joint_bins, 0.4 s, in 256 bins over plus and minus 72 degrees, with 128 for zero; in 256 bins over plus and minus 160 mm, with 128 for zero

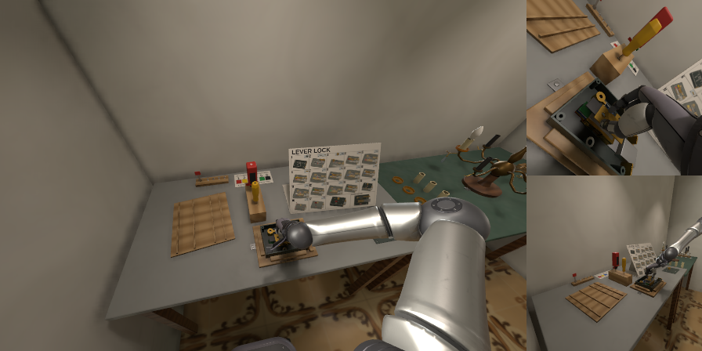R joints 106 55 43 126 31 51 -81, 446 -135 893, 0 4 -100, 100 2 0, 7, tips 13 27 104, 13 55 105, 6 38 53, -8 35 47. Torso joints 832. Base. Camera 132 -17 1510, 72 -13 -68, -17 -98 0

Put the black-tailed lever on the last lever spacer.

125 126 128 127 126 129 130 0 128 128 128 128 128 128 128 128 128 128 128 128 128 128 128 128
